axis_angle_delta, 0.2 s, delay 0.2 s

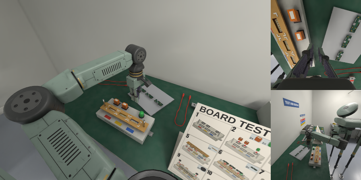R 626 192 107, -3 -4 -100, 95 -30 -2, 15. Base. Head 23 41. Camera 233 33 534, 69 29 -66, 39 -92 0

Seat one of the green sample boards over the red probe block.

position: 8.6 -2.7 -2.4; rotation: -0.02 -0.10 -0.99 7.8
base: 0.0 0.0 0.0
